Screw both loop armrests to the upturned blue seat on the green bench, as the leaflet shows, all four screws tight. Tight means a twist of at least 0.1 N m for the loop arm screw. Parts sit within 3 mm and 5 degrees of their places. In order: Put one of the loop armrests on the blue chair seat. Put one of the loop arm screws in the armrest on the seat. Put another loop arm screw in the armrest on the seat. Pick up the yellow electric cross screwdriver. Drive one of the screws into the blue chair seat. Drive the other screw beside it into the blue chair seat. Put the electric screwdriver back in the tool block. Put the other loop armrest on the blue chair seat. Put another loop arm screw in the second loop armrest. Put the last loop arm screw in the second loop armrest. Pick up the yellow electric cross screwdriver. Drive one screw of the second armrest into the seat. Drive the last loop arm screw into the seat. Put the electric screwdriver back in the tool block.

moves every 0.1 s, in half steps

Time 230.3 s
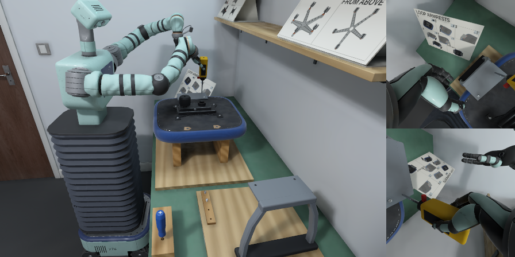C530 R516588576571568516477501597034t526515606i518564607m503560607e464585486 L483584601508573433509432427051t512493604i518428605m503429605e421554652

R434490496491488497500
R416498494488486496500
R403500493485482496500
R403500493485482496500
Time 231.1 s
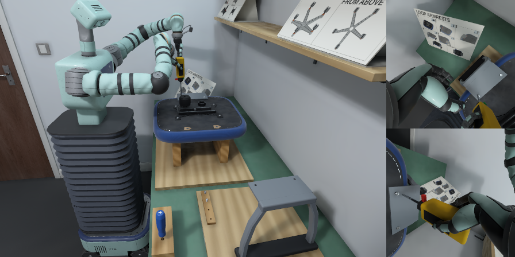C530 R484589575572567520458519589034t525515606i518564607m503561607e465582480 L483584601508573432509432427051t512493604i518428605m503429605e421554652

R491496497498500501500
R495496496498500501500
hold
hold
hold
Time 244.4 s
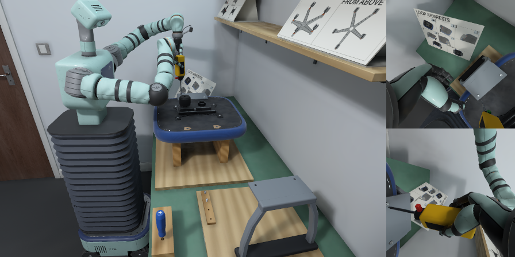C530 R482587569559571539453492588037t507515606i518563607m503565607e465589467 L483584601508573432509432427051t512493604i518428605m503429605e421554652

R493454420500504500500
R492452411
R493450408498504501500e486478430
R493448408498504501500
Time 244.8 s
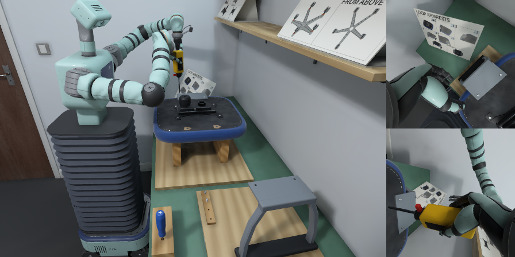C530 R481576549561571537455492589037t507515606i518563607m503565607e462583452 L483584601508573433509432427051t512493604i518428605m503429605e421554652

R493448408500504500500
R493450408500504500500
R493452408498504501500
R493454405498506501500
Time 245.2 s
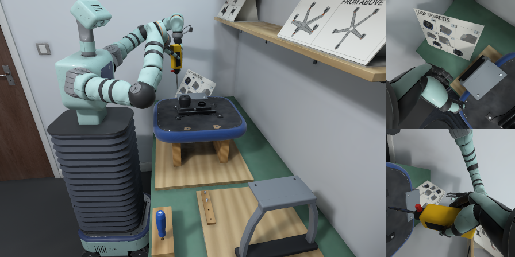C530 R480567531562571535458492590037t507515606i518563607m503565607e456577436 L483584601508573432509432427051t512493604i518428605m503429605e421554652

R493464401500506500500
R492476399500506500500e452504433
R492492399498508501500
R492508399498510501500
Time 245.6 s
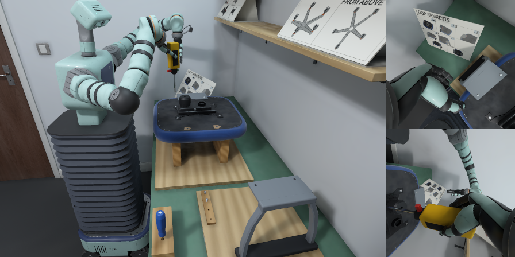C530 R479561507563571532463492592037t507515606i518563607m503565607e445577420 L483584601508573433509432427051t512493604i518428605m503429605e421555652

R492524404498510501500
R493540408498510501500
R493552415499510503500e428552452
R493560420498510501500
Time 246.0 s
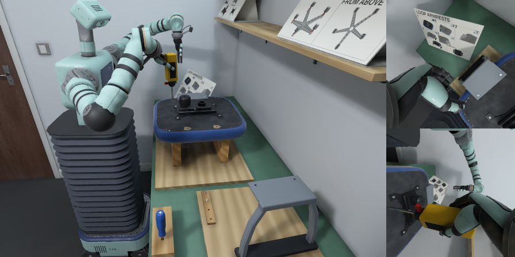C530 R478569486565571527470491595037t507515606i518563607m503565607e429586407 L483584601508573433509432427051t512493604i518428605m503429605e421554652

R495564421498510501500
R494566424498510501500
R492566425498510501500
R493564422498510501500
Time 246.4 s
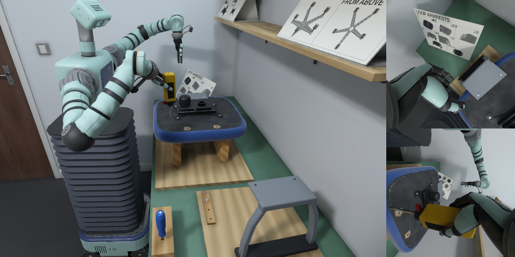C530 R477583471567571523476491597037t507515606i518563607m503565607e412600402 L483584601508573433509432427051t512493604i518428605m503429605e421554652

R492562421498508501500
R492560421499508503500
R493560420499510503500e448552509
R493560420498510501500e453548513
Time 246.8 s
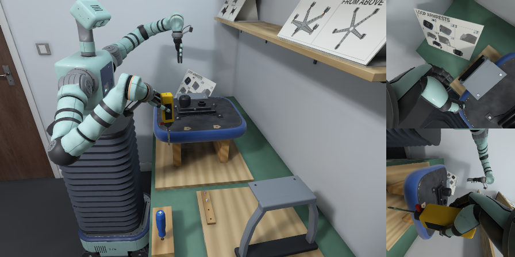C530 R476597453568571520482490598037t507515606i518563607m503565607e399613402 L483584601508573433509432427051t512493604i518428605m503429605e421554652

R492558418498508501500e456538511
R492556418498508501500e461530510
R493554415498508501500e465524509
R492554414497508502500e472520509
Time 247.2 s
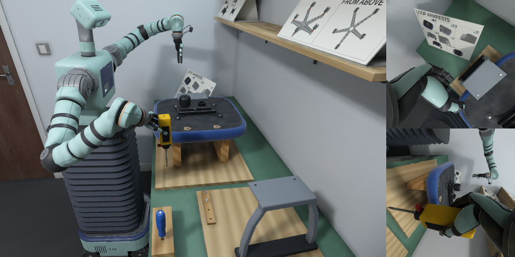C530 R475612432569571515488490599037t507515606i518563607m503565607e390620405 L483584601508573433509432427051t512493604i518428605m503429605e421554652

R490554415497508502500
R493552415498508501500
R493552415498508501500
R491552416498508501500
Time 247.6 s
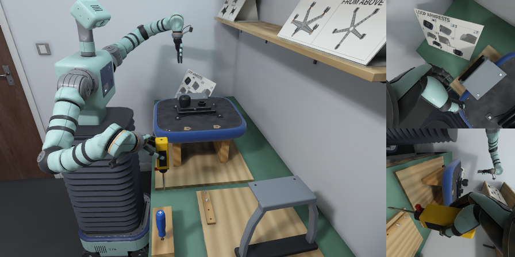C530 R474624413569571511493491599037t507515606i518563607m503565607e386623406 L483584600508573433509432427051t512493604i518428605m503429605e421554652

R491548424498506501500
R493542432498506501500
R494530448
R495518467498504501500
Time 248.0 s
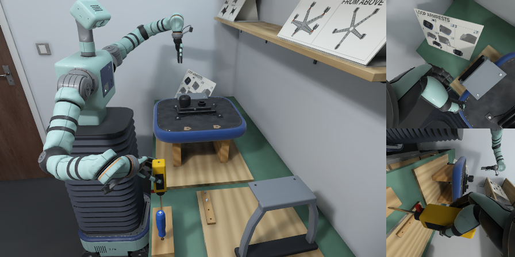C530 R473634398569572509497490599037t507515606i518563607m503565607e387623407 L483584600508574433509432427051t512493604i518428605m503429605e421554652

R496508483
hold
hold
hold
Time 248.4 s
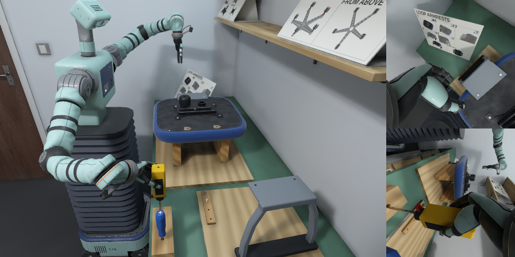C530 R473636395569572508498491600037t507515606i518563607m503565607e388623406 L483584600508573433509432427051t512493604i518428605m503429605e421554652

hold
hold
R496494505
hold
R498496504
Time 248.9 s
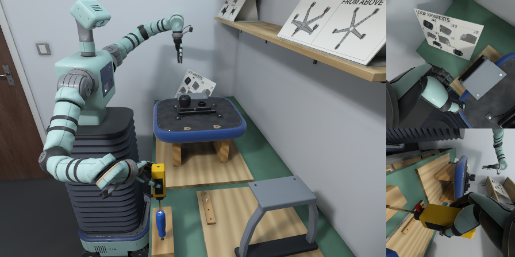C530 R473635396569572508498491600037t507515606i518563607m503565607e387623407 L483584600508574433509432427051t512493604i518428605m503429605e421554652

hold
hold
R498500504
R499506506502502499500
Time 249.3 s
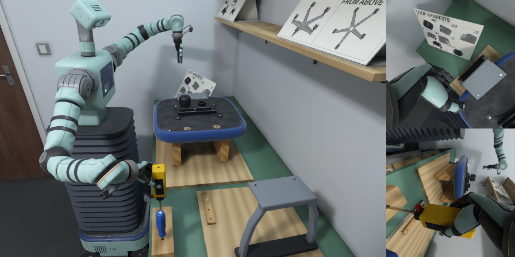C530 R473637396569572508498491600037t507515606i518563607m503565607e388624407 L483584600508574433509432427051t512493604i518428605m503429605e421554652

R498510504
R497510502
R497508502
R498510501
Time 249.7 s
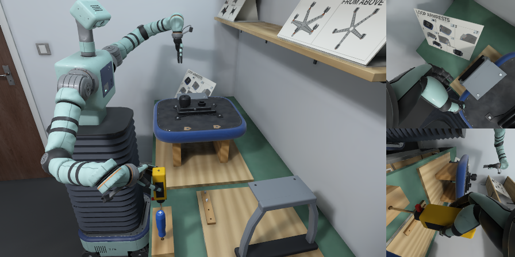C530 R473639396569572508499490600037t507515606i518563607m503565607e387626408 L483584600508574433509432427051t512493604i518428605m503429605e421554652

R498520501
R497530502
R497536502e510522518
R497538502
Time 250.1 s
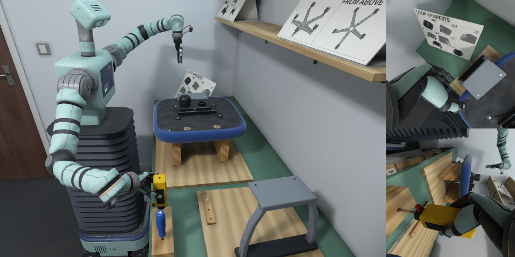C530 R473648396569572508499490600037t507515606i518563607m503565607e389630411 L483584600508573433509432427051t512493604i518428605m503429605e421554652

R497534502
R497526502
R498510501
hold
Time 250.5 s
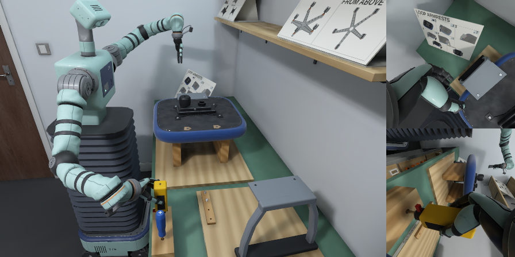C530 R473654396569572508499490600037t507515606i518563607m503565607e389632413 L483584600508574433509432427051t512493604i518428605m503429605e421554652

R497494502
hold
R497496502t505518497i500491499m500490498
Rt502506500i500497500m500497500
R498496501t499500500i500501500m500501500
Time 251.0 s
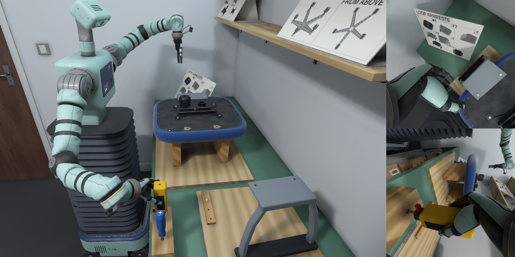C530 R473654396569572508499490600038t509514606i518563607m503565608e389632413 L483584600508574433509432427051t512493604i518428605m503429605e421554652

Rt498499500m500501500
Rt499499499i499502499m500502499
Rt499498499i499502499m500502499
Rt500495499i500505499m500505499
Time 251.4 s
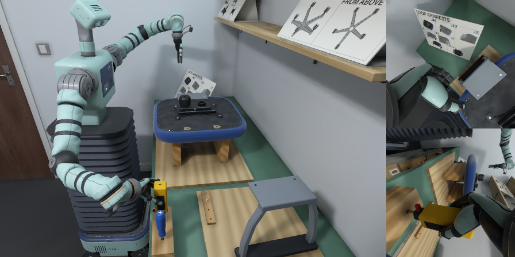C530 R473654396569572508499490600043t507511605i518565606m503568607e389632413 L483584601508573433509432427051t512493604i518428605m503429605e421554652

Rt503493499i501507499m501508499
Rt504491499i502510499m502511499
Rt504489499i502513499m502514498
Rt503489500i501511500m502512499
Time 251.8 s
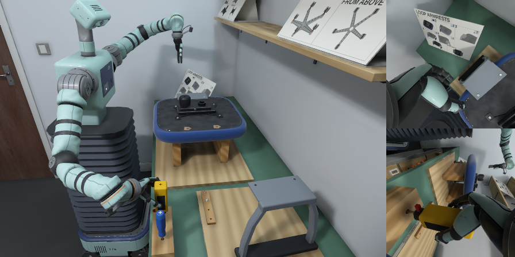C530 R473654396569572508499490600066t511501604i520578605m505581605e389632413 L483584601508573433509432427051t512493604i518428605m503429605e421554652

Ri501508500m501506499
Rt501497500i500503500m501500500
Rm500498500
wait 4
R496494501
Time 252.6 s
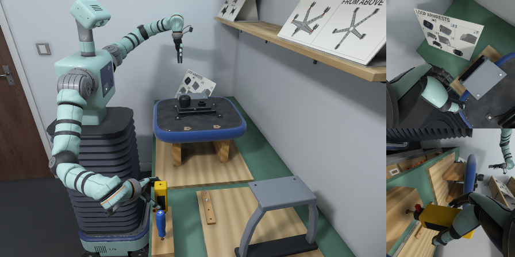C530 R473654396569572508499490600075t512496604i520583605m505583605e389632413 L483584601508573433509432427051t512493604i518428605m503429605e421554652

R486478500
R475460503
R474450508498504501500
R480442516498506504500
